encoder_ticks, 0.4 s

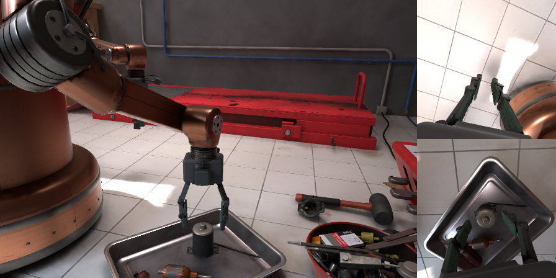R joints 14 39 -27 96 27 -66 -27, 460 -380 94, 0 0 -100, 85 -52 0, 85. L joints 37 49 -63 124 27 -84 37, 449 176 226, 0 0 -100, -64 -77 0, 28. Torso joints 15. Camera 160 -961 535, 45 84 -31, 88 -47 1
2205,2497,1740,3139,2357,1299,1743,85,2469,2605,1330,3458,2360,1093,2473,28,15

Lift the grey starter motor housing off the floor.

2219,2480,1729,3091,2353,1327,1735,31,2468,2605,1330,3458,2360,1093,2473,28,15
